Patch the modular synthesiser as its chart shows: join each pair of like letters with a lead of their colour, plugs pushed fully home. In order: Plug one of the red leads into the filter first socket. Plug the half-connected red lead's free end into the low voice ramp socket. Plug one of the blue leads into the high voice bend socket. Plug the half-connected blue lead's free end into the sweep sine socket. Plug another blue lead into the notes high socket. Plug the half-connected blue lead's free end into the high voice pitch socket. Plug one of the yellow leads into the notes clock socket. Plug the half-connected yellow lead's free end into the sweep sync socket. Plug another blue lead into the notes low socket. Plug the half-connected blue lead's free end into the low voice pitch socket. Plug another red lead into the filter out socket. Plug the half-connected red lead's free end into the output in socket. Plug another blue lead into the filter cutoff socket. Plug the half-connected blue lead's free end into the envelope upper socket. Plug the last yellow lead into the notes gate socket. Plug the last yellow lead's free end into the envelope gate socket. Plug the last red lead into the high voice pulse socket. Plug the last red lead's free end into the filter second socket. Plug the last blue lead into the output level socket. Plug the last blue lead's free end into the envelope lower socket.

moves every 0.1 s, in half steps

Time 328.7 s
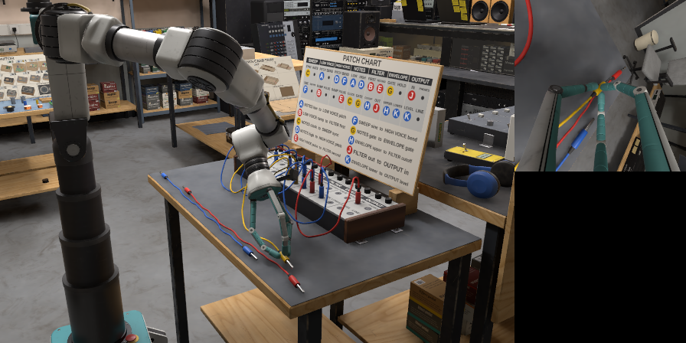C520 R512643513526573437434466433009t500489699i506503698m489509699e476529495

R502402542517504506500
R505390545529506508500e466442443
R506390547537506511500
R511390548541508511500
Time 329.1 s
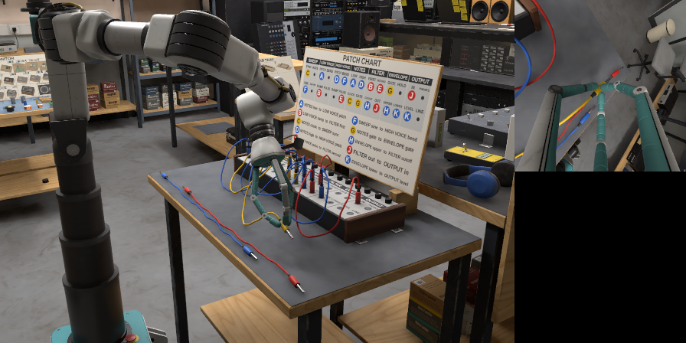C520 R512625522520584450433475430009t500489699i506503698m489509699e471521487

R514394550544508512500t500505499i497499499m505495498
R517396553546508514500i496498499
R522400556546508514500t500504499i498499500m504495499
R528406560546508514500m504495498
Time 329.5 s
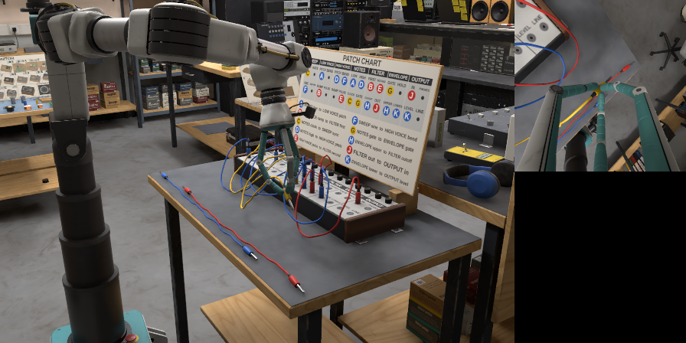C520 R515609532512596473431488429008t500489699i506503698m489509700e464516479

R535414566546508512500i499499499
R542424572546508512500
R549434573546508512500
R557446576546508512500e516498517
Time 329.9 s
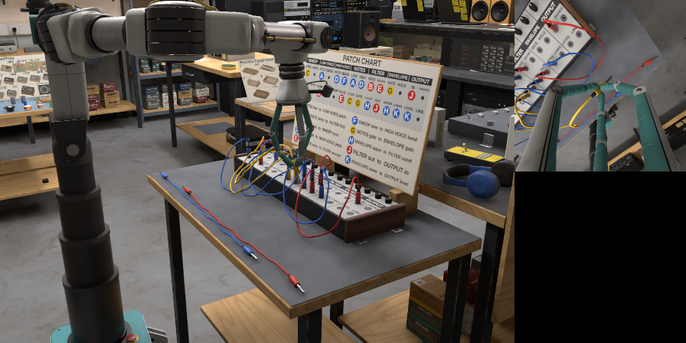C520 R522597546504600498428501431008t500489700i506503698m490509699e463515478

R564458578546508512500e520500522
R568468578548508511500
R571478579548508511500
R575486578548510511500t500505498
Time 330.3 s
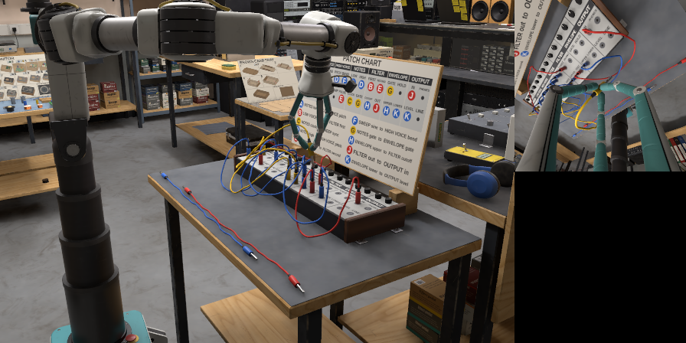C520 R532592559497598521425512435008t500489700i506503698m490509699e468515483

R575494578546510512500i497499499m505494498
R576506575546510512500
R575522573546508512500
R571548568542508509500m506494497
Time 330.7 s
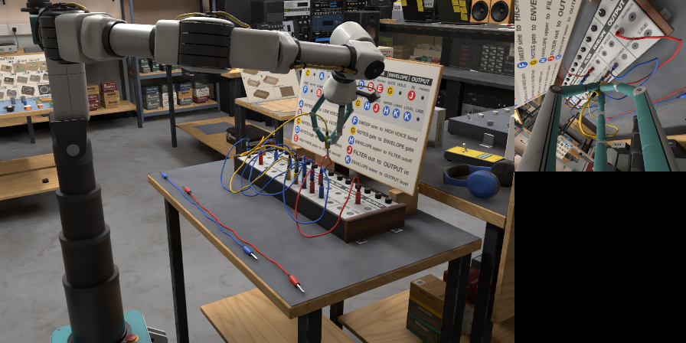C520 R546593575491587549420523445008t500489699i505503698m490509699e475522492

R561572561535508507500
R542596546523506504500
R525608529
R510600515
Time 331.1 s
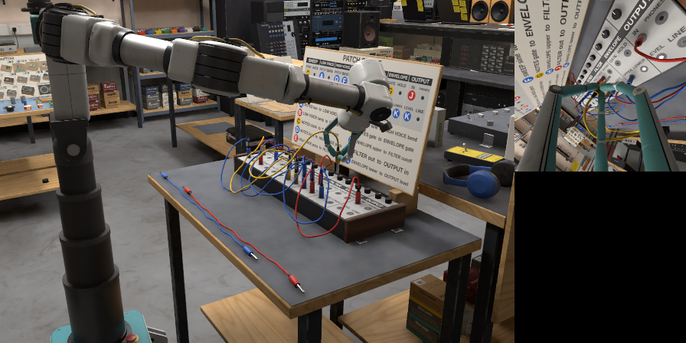C520 R554609583490579560418527450007t500489699i505503698m490509699e479534503

R501582508t500504499i500501501m502494499
R497552503
Ri499501500
Rm503494498
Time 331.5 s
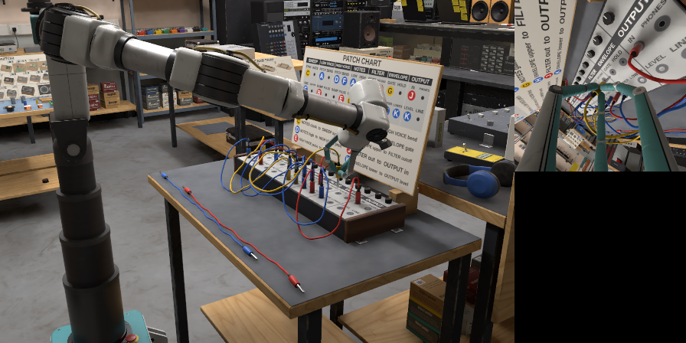C520 R555618583490579560418528450008t500489699i505504698m489509699e480540506

hold
hold
hold
hold
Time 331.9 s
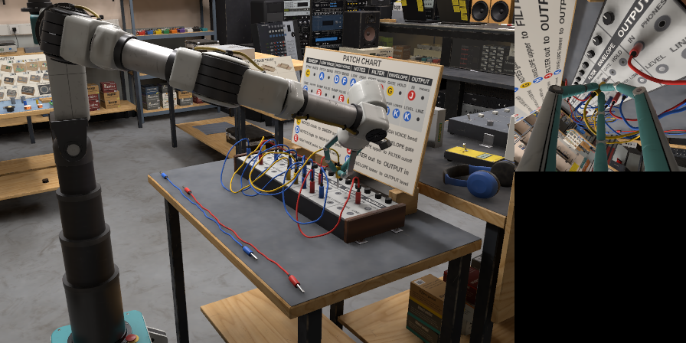C520 R555618583490579560418528450008t500489699i505504698m490509699e480540506

hold
R496494501
Ri500499500m504494498
hold
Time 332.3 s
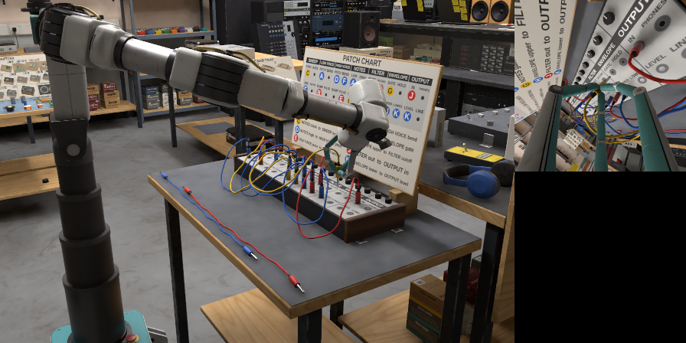C520 R555618583490579560418528450008t500489699i505503698m490509699e479540506

hold
hold
R496498501
R498510501
R501520502
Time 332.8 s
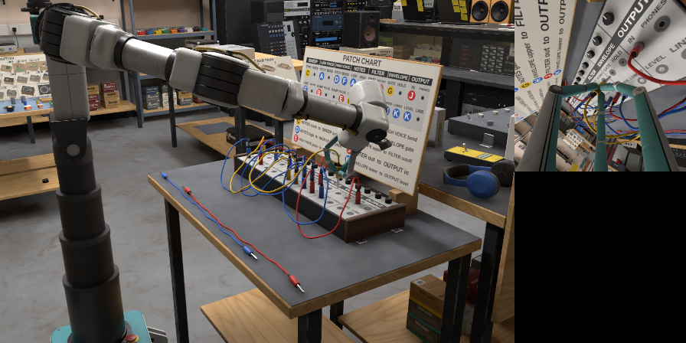C520 R555619583491579560418528450008t500489699i505503698m490509699e480540506

R499524503
R498520501
R497514499
R496510500
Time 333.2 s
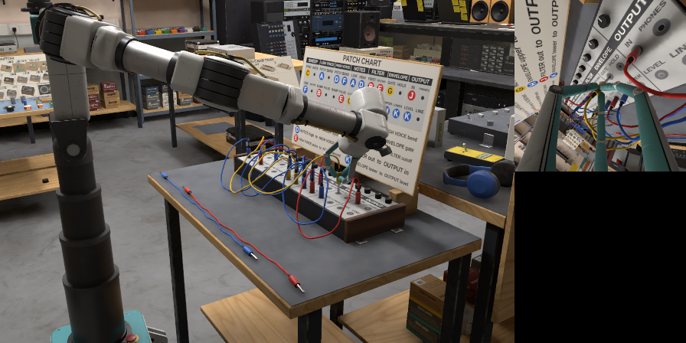C520 R555622583490579560418528450008t500489699i505503698m490509699e480543508

R496506501
hold
hold
hold
R496502501
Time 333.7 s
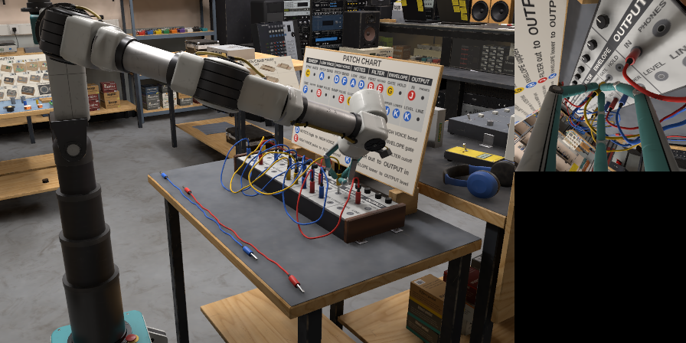C520 R555623583490579560418528450008t500489699i505503698m490509699e480543508

R496506501t500503499i500501500m502496499
Rt500501500i500501500m501499500
Rt500499500m499500500
Rt500498500i501500500m499500500
Rt500498500i502501500m498501500
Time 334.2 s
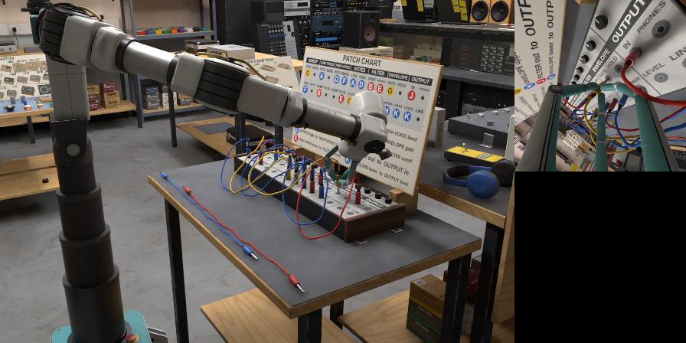C520 R555624583490579560418528450010t500487699i506504698m488510699e480544509

R496498501t500498500i503501500m498501500
Rt500495500i507504500m494502500
Rt500492500i510506501m492503500
Ri509505501m493502500
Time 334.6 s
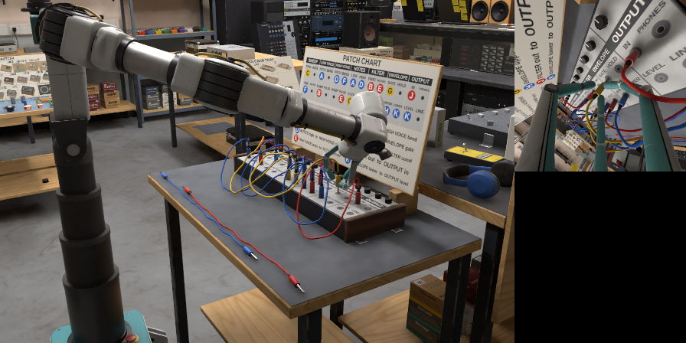C520 R555625583490579560418528450026t500480699i514509699m482512700e480544509

Ri506503501m497500500
Rt500499500m501498500
R494496502497500499500
R495494504490500497500m501499500
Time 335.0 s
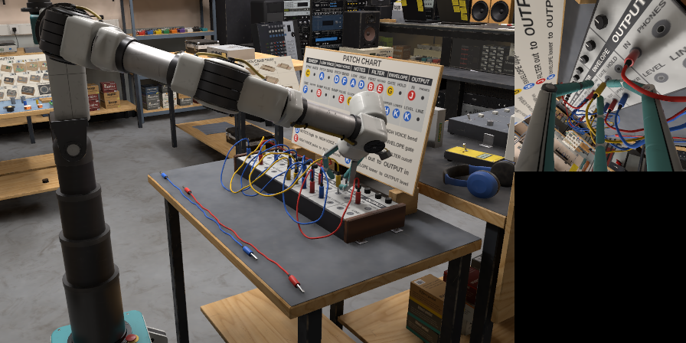C520 R555625583491580560418528450030t500478699i518511699m481511700e480544509

R494492507481500497500e511472511
R494490511473500496500
R491488515465500495500
R491486515461500494500
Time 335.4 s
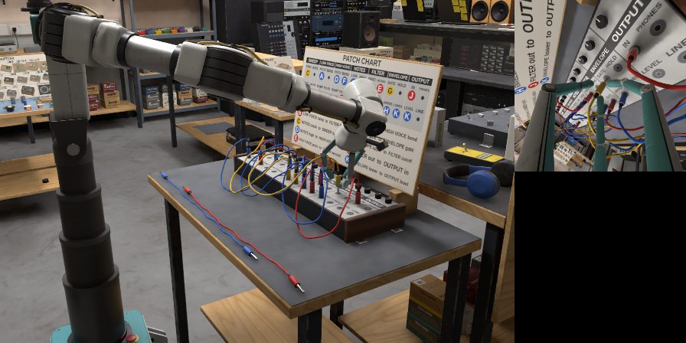C520 R555624584492587549418523447030t500478699i518511699m481511700e482538510

R493480514458500493500
R493476514457500494500
R493474514456500492500
R493474514457500494500
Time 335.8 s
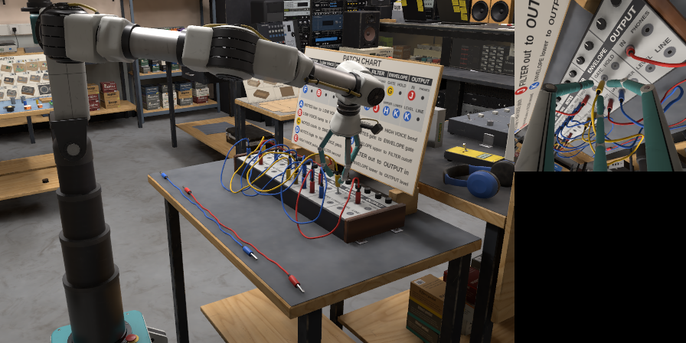C520 R554622584496597524419511442030t500478699i518511699m481511700e485529516

R493474514461500494500
R493476514465500495500t500503500i498499500m502499500
R493480509470500495500t500504499i496498499m505497499
R494484507477500496500t500502500i499499500m501499500
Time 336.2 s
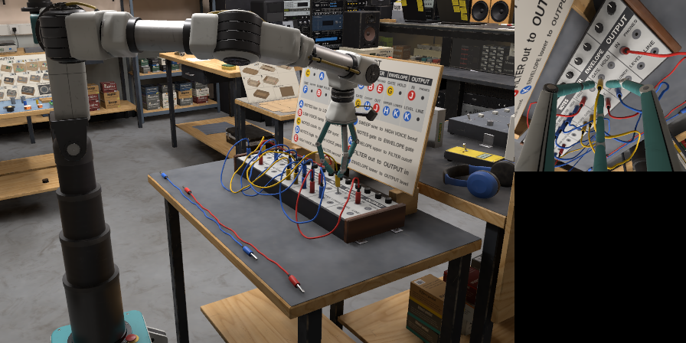C520 R554619585499600505419502441024t500482699i516509699m485509699e488522525

R495488504484500498500t500503499i496498499m503498499
Rt500499501i501500501m498501501
hold
hold
Rm498500500
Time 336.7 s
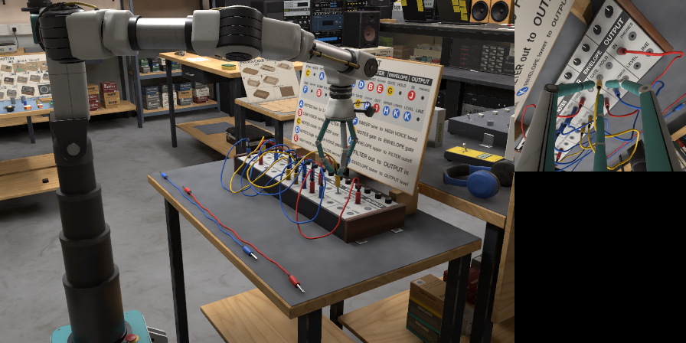C520 R553618585500600500419500441025t500481700i516509700m483510700e488520529

hold
R495498504t500506500i495498500m504497500
R494498507
R493498509t500506500i495497500m505498500
R494496507t500506500i495497500m505497500
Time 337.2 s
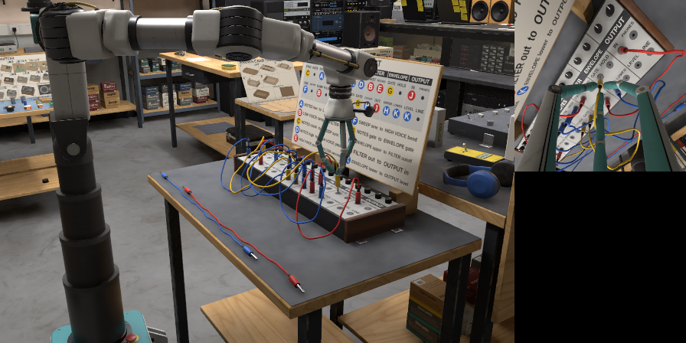C520 R553618586500600500419500441013t500487700i511506700m488507700e488520529

R496496501t500506500i495497500m505497500
R503496497t500506500i495497500m504497500
R506502493t500506500i495497500m505497500
R505514496t500501500i500500499m505497500
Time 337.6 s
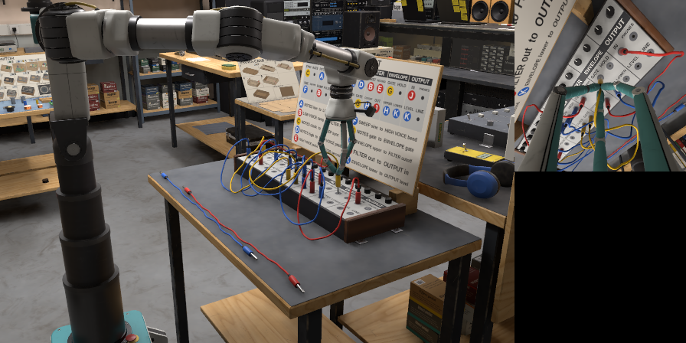C520 R554618585500600500419500441003t500493701i507504700m493505700e488520529

R499526498t500505498i495497498m504497498
R497536499t500510496i489493495m510494495
R496542500t500514495i483491494m515491493
R496542500t500514495i483490493
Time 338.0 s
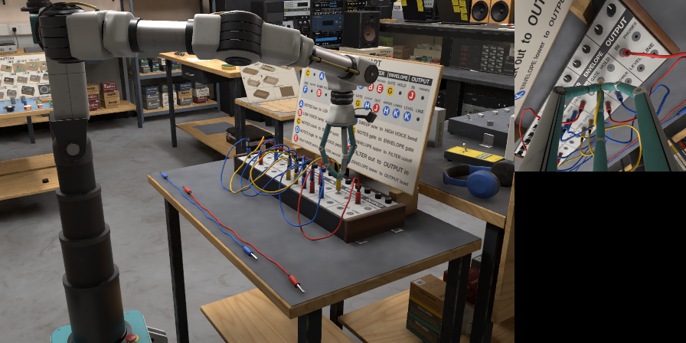C520 R554622585500600500419500441002t500494700i507505700m494504699e488523530

R496540500
hold
hold
hold
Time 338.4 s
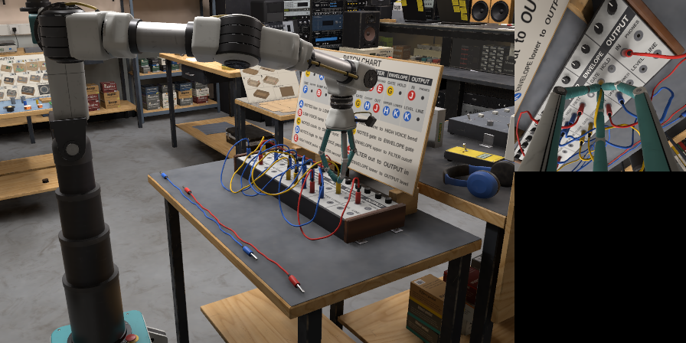C520 R554625585500600500419500441002t500495699i507505699m494504699e488525531

R495512498
R495508498t500508496i488492495m510494495
R495502498t500496499i500499498m499500498
R495494498t500486500i510505500m489506500
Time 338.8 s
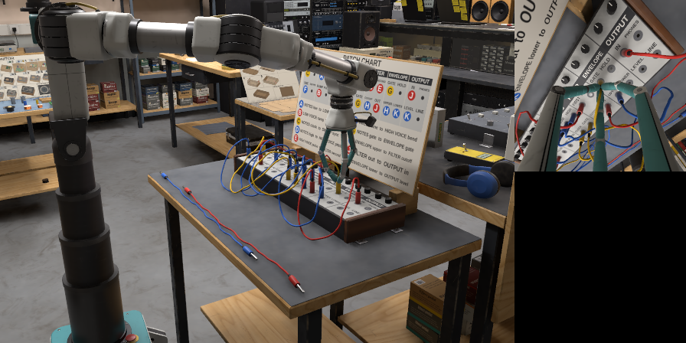C520 R554625585500600500419500441003t500493699i508504699m493504699e488525531

R493474499t500484501i512507501m487507501
R488450496i511507501m488507501
R474422489t500496500i504503500m495503500
R456404481m499501500e488440442
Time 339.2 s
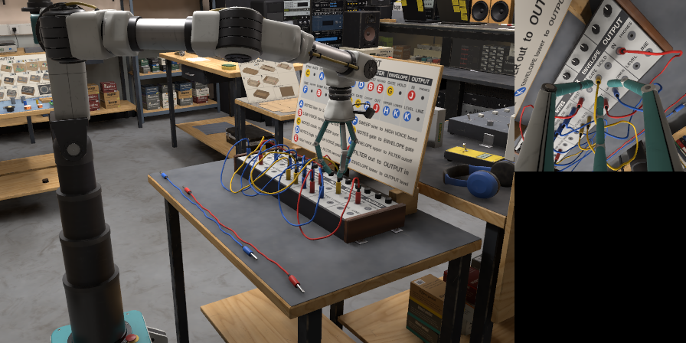C520 R553619584500600500419500441033t500478700i519511699m480511699e488521528

R439398473e482434428
R428402466e473436418
R430422466m501499500
R440438470
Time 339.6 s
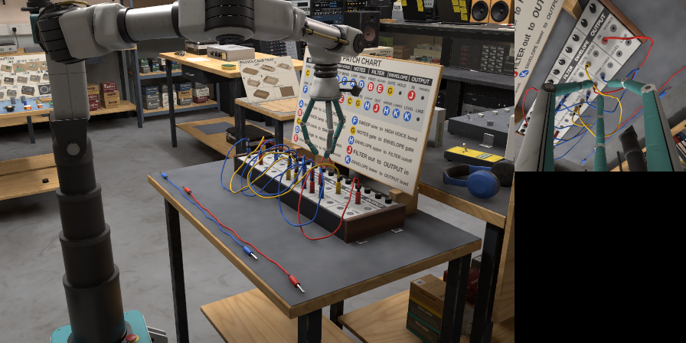C520 R542602579501600500419501441032t500478699i519511699m481511699e484509514

R460462482
hold
R491492499
hold
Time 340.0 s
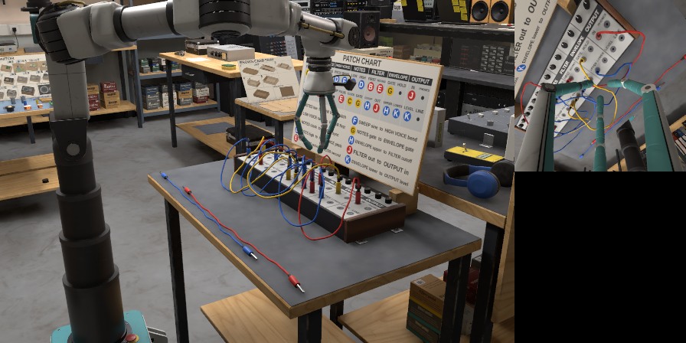C520 R538599577500600500419500441031t500478699i519511699m481511699e482507510

hold
R467496513506488498500t500502500i498499500m502499500
R436494528514478497500i497498499m503498499
R408494539521468494500t500507498i492495497m508495497
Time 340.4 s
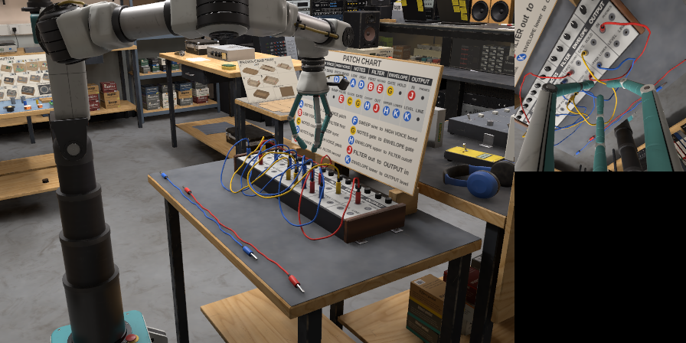C520 R533599580501600504424503435026t500480699i517510699m484509699e481507507

R394496547523462493500t500501500i500499500m500500501
R385500551526458494500t500503500i497498500m503498500
R384506554526458494500t500498501i503502502m497502502
R384510554527458493500i501501501e473518450
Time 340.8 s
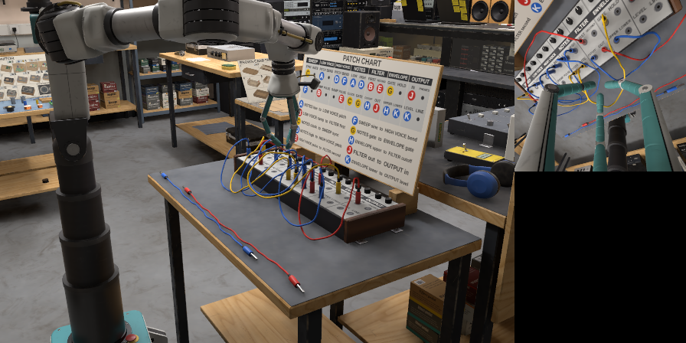C520 R514599589503598519441517421022t500482699i515509699m485508699e477509497

R384514554527458493500
R385516553527458493500
R387520552526458496500
R387524552526458496500
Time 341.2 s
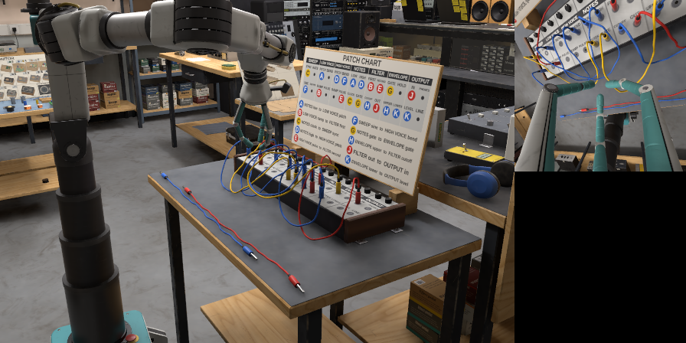C520 R496602599500594534463531413025t500481699i516509699m484509699e473512491

R389530551526458496500
R389534551527456493500
R391538551527456493500
R391542551527458493500e499538496
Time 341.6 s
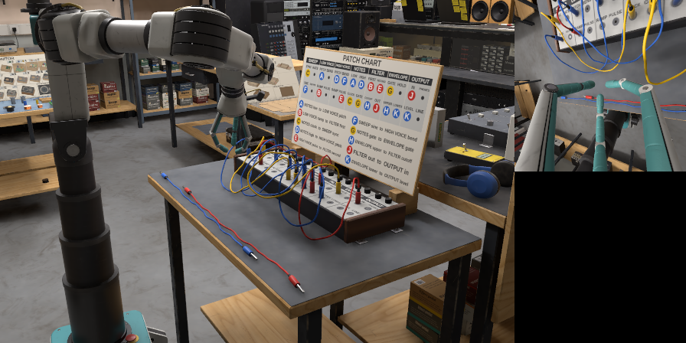C520 R477608608493588547487546412025t500481699i516509699m484509699e473519490

R395546549527458493500
R395550551527458493500
R398558548526458494500
R402566546526458494500
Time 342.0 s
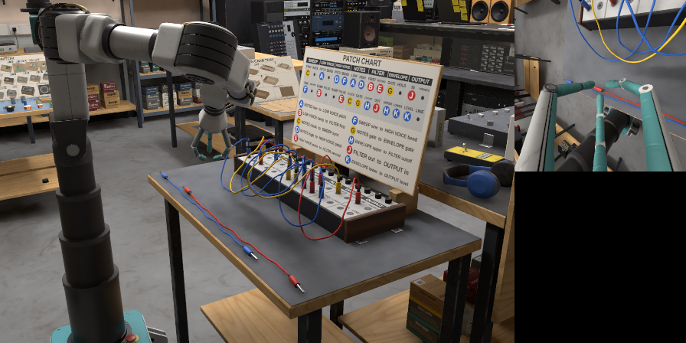C520 R462615616485582556507557418025t500481699i516509699m484509699e474526492

R408572546526460494500
R416584543524464495500
R426592536519472494500
R444590527e502566532
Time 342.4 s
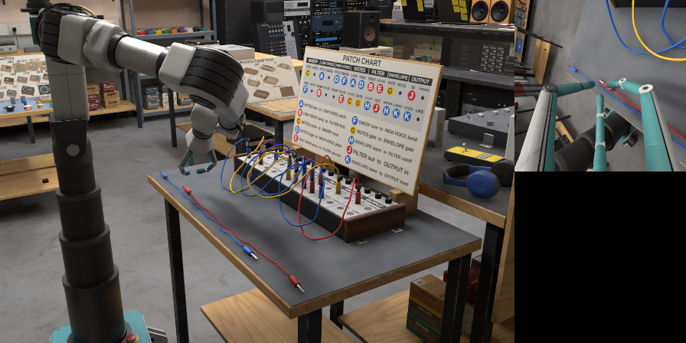C520 R447628623475575562525567430025t500481699i516509699m484509699e476539498

R462578518e500552526
R480552510502498499500e499530513
hold
R494508502
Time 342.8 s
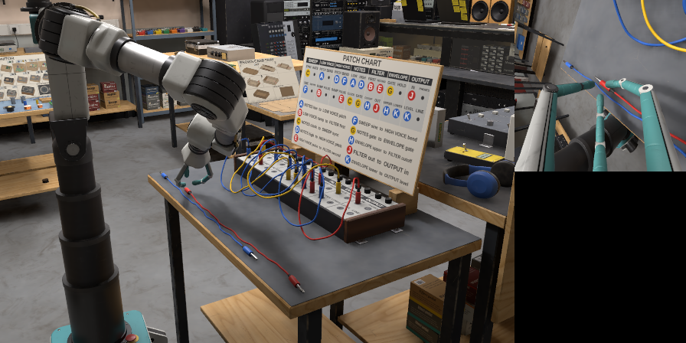C520 R443639625473573563528568432025t500481699i516509699m484509699e477545502

hold
hold
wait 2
R495512509500494500500
R494526517500490500500
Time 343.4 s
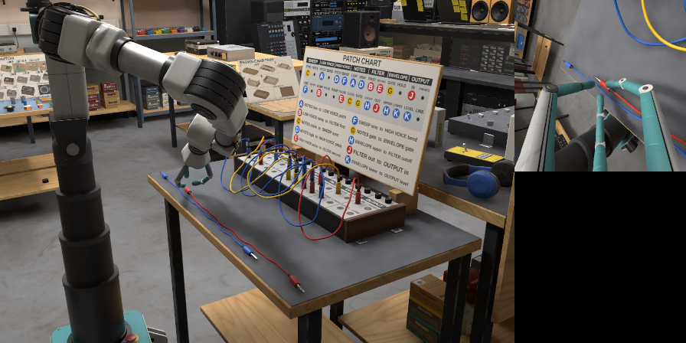C520 R443640625473573563528568433025t500481699i516509699m484509699e477545503

R492536518500490500500
R493534516
R498524512
R506514509
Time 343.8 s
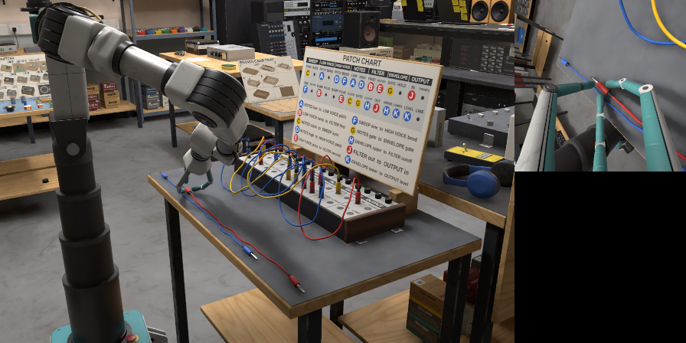C520 R442645628470573561531568434025t500481699i516509699m484509699e477551506

R510506509
R510504509
R507506506
R501508504
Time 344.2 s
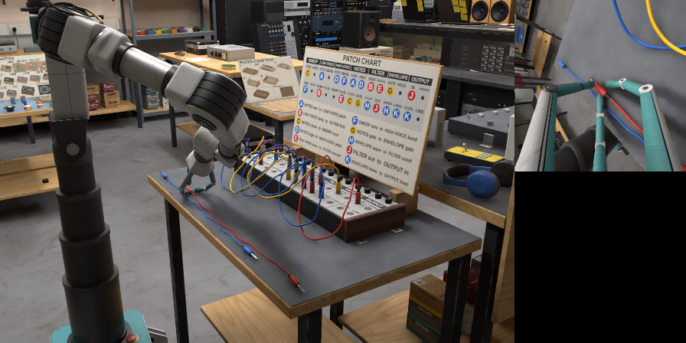C520 R444647629470573561531568434025t500481699i516509699m484509699e476552507

R498508501
R496508501t500502500i499500500m503500500
R494508500t500504501i497499501m504499501
R492506501t500504500
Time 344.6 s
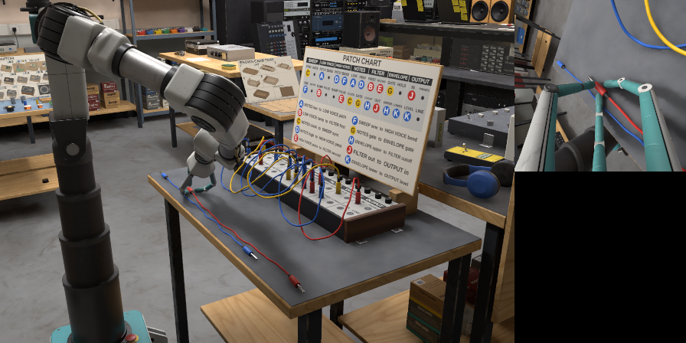C520 R444648629470573562531568434019t500483699i515506698m486505699e476553507

Rt500505500i497501501m504500501
Rt500506500i496501501m505500501
Rt500501500i499503500m501503500
Rt500503498i494500498m506500498
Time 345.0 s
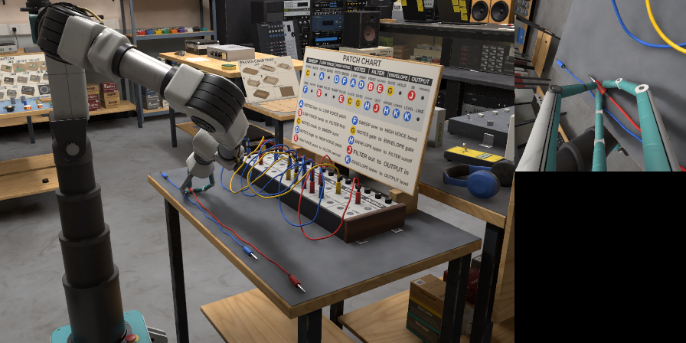C520 R444648629470573562531569434013t500487700i513504699m489504700e476553507

Ri494500498
hold
R496502500
hold
R496500500t500505499i492499498m508498498
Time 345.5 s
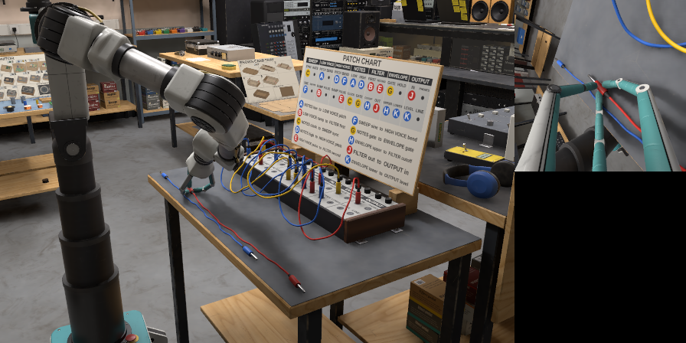C520 R444648629470573562531569434012t500487699i513504698m489503699e476553507

R496496500i491498498
R496492500
R496486501i490498497m508497497
R502474499i490497497m509497497
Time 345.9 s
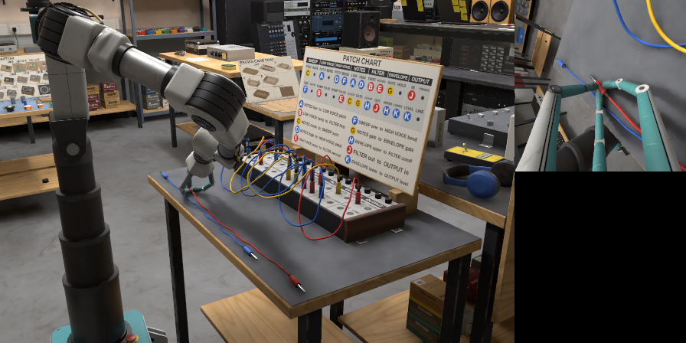C520 R444647629470573561531568434010t500490698i512504699m490504699e476552507

R511456496499498498500t500502499
R522432491494498496500
R532410487485496491500e524412495
R539396489474496484500e535388518
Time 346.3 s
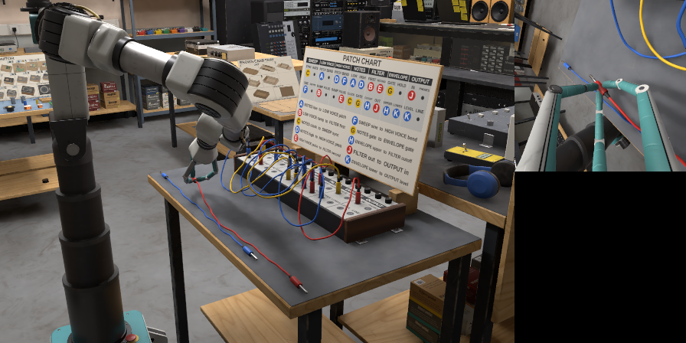C520 R448636627472576558534564432010t500490698i512504699m490504699e478545505

R541392490464494480500m510498497e540376540
R542394492458494476500e537376554
R545396493455494475500t500501500m510498496
R547398494455494475500
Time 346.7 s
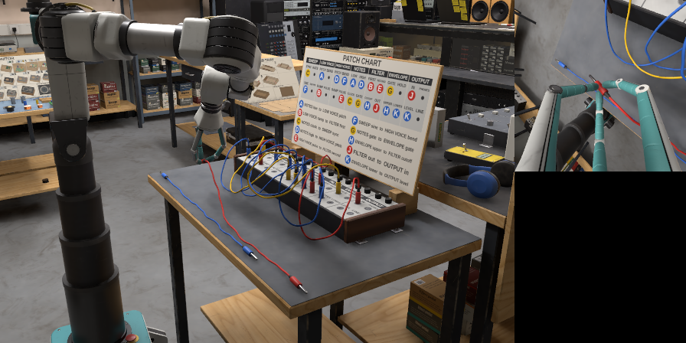C520 R455621624480589541542546422010t500490698i512504699m490504699e484524513

R552400494455494475500
R555404497455494473500i490498497e511392582
R561408501455492473500e504394591
R567414505453492474500
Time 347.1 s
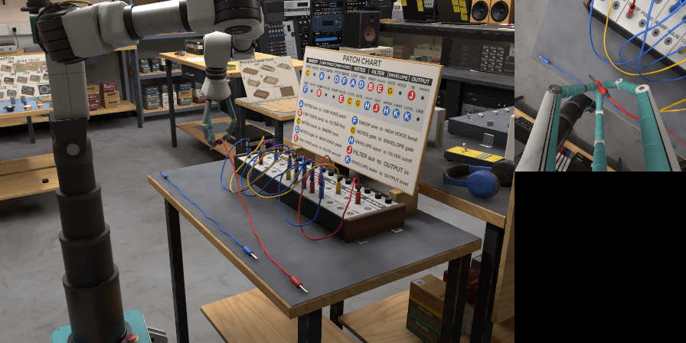C520 R468605621494599514551515415010t500489698i512504699m490504699e487506527

R573424509455494475500
R581434515455494475500
R587448519455494475500
R593462521455494475500m510499497
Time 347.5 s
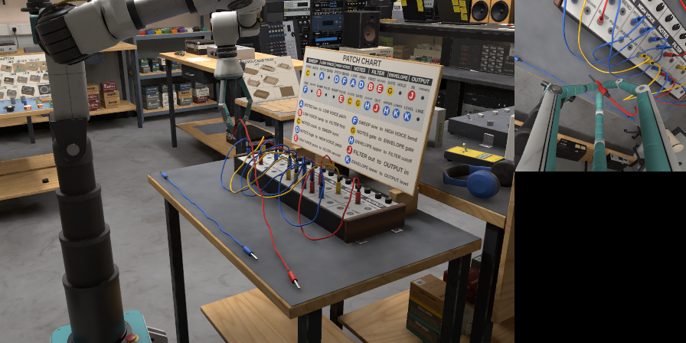C520 R483594622508599488554486417010t500489698i512504699m490504699e486494545

R596474524455494473500
R599488525456492472500
R599502527456492472500
R594524525457492474500
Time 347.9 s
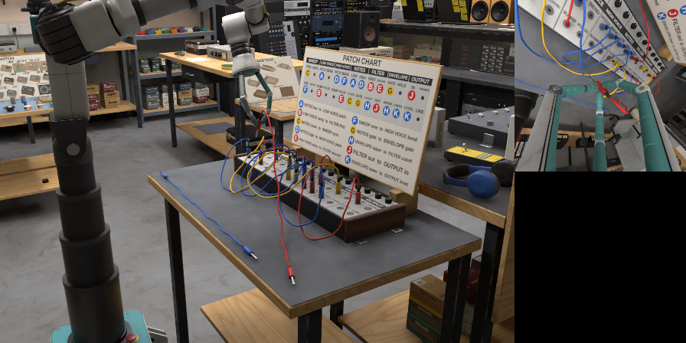C520 R498592624521592467554461425010t500490698i512504699m490504699e483492565

R585552524460494475500
R566580519468494479500e475566609
R544606512479496485500
R525612507490496491500i489498496e493586548
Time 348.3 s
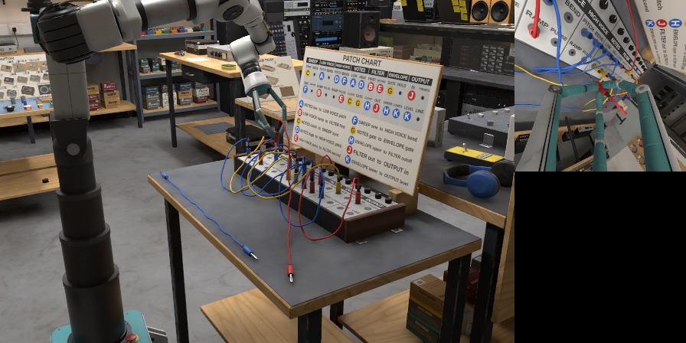C520 R512606626532580449550440437010t500490698i512504699m490504699e479502584

R512602502e504588520
R503574501e506570504
R497542499m510499497
hold
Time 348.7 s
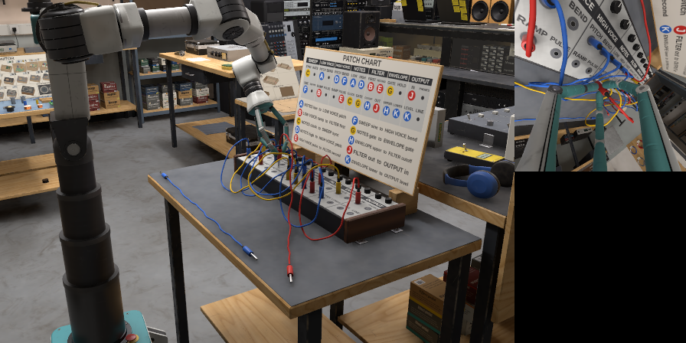C520 R514618626533579449550439438010t500490698i512504699m490504699e479514587

Rt500504499i491497497m509497497
hold
hold
hold
R500504500499500496500
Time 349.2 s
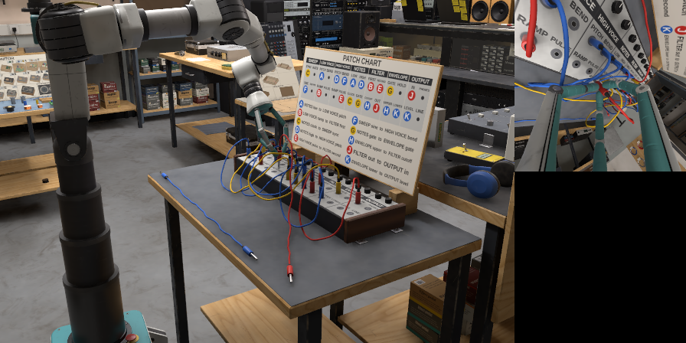C520 R513618626534579449550439438009t500491698i512504699m490504699e479515586

R502512499496500495500
R502518499495500493500
R502518499
R500516500496500495500
